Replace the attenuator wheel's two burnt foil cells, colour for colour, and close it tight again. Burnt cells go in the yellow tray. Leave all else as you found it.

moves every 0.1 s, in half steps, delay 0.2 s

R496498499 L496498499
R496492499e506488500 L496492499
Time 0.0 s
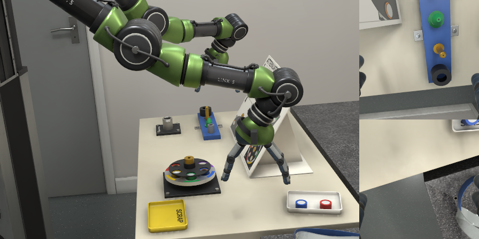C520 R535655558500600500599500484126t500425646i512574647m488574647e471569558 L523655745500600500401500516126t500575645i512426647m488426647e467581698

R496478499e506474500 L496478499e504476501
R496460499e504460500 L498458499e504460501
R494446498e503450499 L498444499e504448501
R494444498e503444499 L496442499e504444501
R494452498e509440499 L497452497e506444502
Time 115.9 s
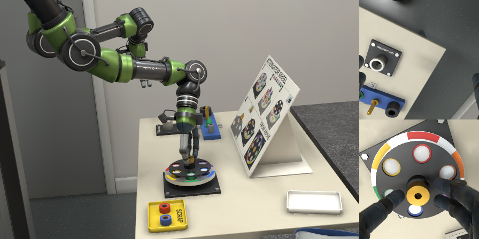C520 R494668624499600501515499599035t500473645i512526647m488526647e425580604 L451643754500600500459500591126t500575645i512426647m488426647e385589692

R501498498499344497500t500505500i500495500m500495500
R501498498500346496500
R500498500501356496500t500505500i500495500m500495500
R500498500502370494500t500505500i500495500m500495500
R500498500502384494500t500501500i500495500m500495500
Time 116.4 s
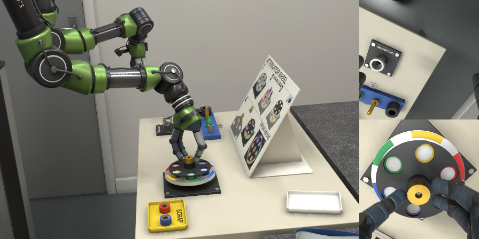C520 R494668624497600500418498556029t500477646i512523647m488522647e408587596 L451643754500600500459500591126t500575645i512426647m488426647e385589692

R502498501502412494500t500503499i500498499m500498499
R500498500501448496500t500510496i500494497m500494497
R501498498501500498500t500516493i500489495m500490495
R499498497503548499500t500517493i500486495m500488495
R499498497501584498500i500486495m500487495
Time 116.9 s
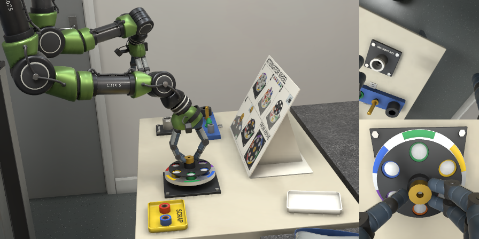C520 R495668624499600499401499484021t500481645i512519646m488517646e400589591 L451643754500600500459500591126t500575645i512426647m488426647e385589692

R497498497500612500500m500488496
R497498497500634500500
R497496497498648499500
R497496497498654499500
R496498499498654499500
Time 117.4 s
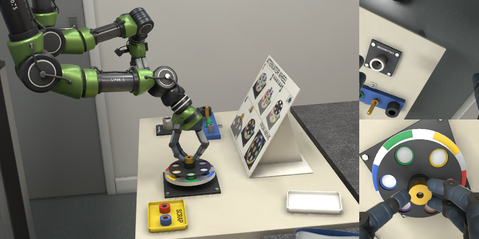C520 R495668624499600500404499530018t500482644i512517646m488516645e404588594 L451643754500600500459500591126t500575645i512426647m488426647e385589692

R494498498497656501500
R494498500497656501500
R494496500499656504500
R493496501499654504500
R493496501500654504500
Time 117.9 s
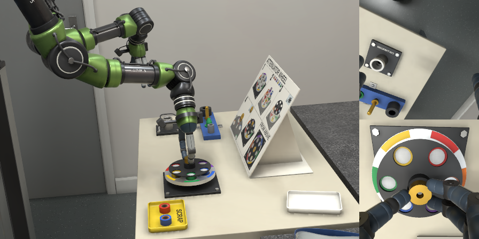C520 R495668624501600501494499600018t500482644i512517646m488516645e421582603 L451643754500600500459500591126t500575645i512426647m488426647e385589692

R495498502501654503500
R494498504501654503500
R496496505501656503500
R496496505501656503500
R498498506504656501500
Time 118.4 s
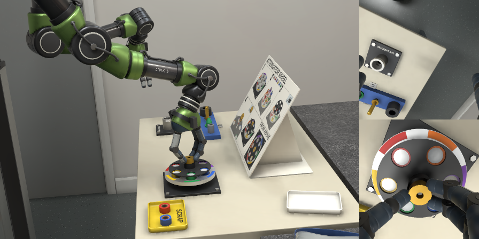C520 R494668623501600500581499559018t500482644i512517645m488516645e436575604 L451643754500600500459500591126t500575645i512426647m488426647e385589692

R498498506504654500500
R500498504504654500500
R500496504503654499500
R500498504503656499500
R502498505503656499500
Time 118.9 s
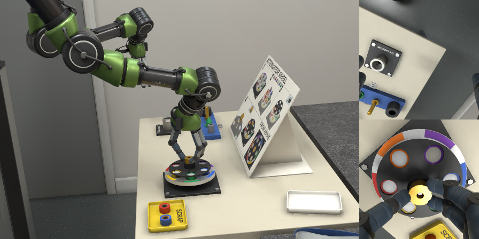C520 R494668624500600499583499444018t500482644i512517646m488516645e430580596 L451643754500600500459500591126t500575645i512426647m488426647e385589692

R503498503503656499500
R502498501503654499500
R502496501501646496500
R502496501501636496500
R502496501501612496500
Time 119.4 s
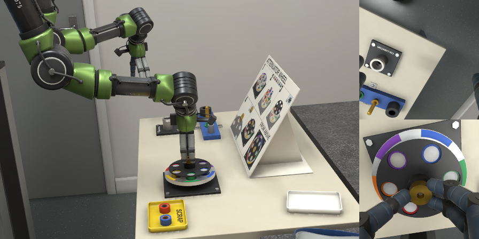C520 R494668624499600499497499400018t500482644i512517646m488516646e412587591 L451643754500600500459500591126t500575645i512426647m488426647e385589692

R502496501503572497500
R502496501501536496500
hold
hold
hold
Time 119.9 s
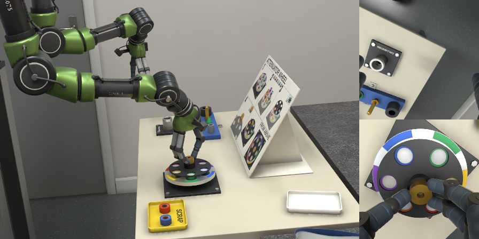C520 R494668624499600500424499435018t500482644i512518646m488516646e402589590 L451643754500600500459500591126t500575645i512426647m488426647e385589692

R498498499500500500500
hold
hold
hold
R498498499500500500500
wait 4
R500498500500502500500t500508497i500492497m500493497
R501496498500496500500t500501500i500499500m500499500
R499496497500464500500t500499500i500501500m500501500
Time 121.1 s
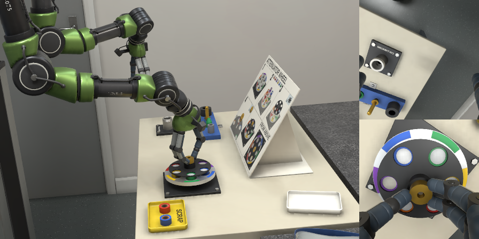C520 R494668625500600500423500436018t500483644i512518646m488517646e401589590 L451643754500600500459500591126t500575645i512426647m488426647e385589692

R498498499500426500500t500497500i500502500m500502500
R498498499500392500500t500497500i500503500m500503500
R497498501502372501500t500495500i500505500m500506500
R497498501502360501500t500494500i500505500m500507500
R496498500504356501500
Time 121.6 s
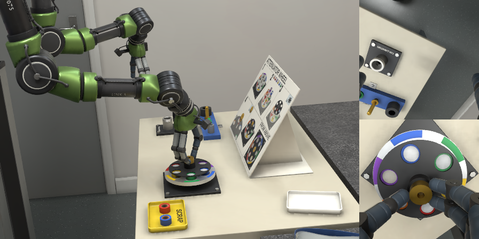C520 R494668624500600499447499415024t500479644i512521646m488520646e405588590 L451643754500600500459500591126t500575645i512426647m488426647e385589692

R496498500502354501500t500497500m500503500
R494498500501356503500t500499501
R494498500501356503500
R494498498500356504500
R494498498499354504500
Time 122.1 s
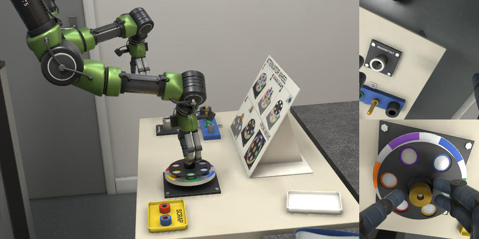C520 R495668624501600499534499406035t500473645i512526646m488526646e421584593 L451643754500600500459500591126t500575645i512426647m488426647e385589692

R494498498499354504500
R494498498499354504500
R494496498499356504500
R495496496497356501500
R495496496497356501500
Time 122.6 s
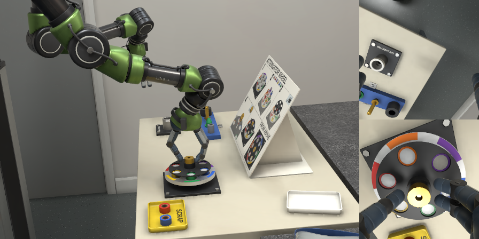C520 R494668624501600500598499482036t500473645i512526646m488526646e436576600 L451643754500600500459500591126t500575645i512426647m488426647e385589692

R495498496498356499500
R497500497498356499500
R497498497498356499500
R499498497496356499500t500501500
R499498497496356499500t500505500i500492500m500492500
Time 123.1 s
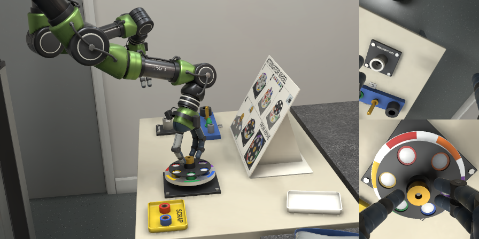C520 R494668624500600501566499575036t500473646i512526646m488526646e432577605 L451643754500600500459500591126t500575645i512426647m488426647e385589692

R499500497498356499500i500490500m500490500
R499500497499354497500t500505500i500496500m500494500
R499500497501356498500t500505500i500496500m500496500
R498498499500382496500t500505500i500500501m500498500
R498498499500426496500t500504498i500496499m500497499
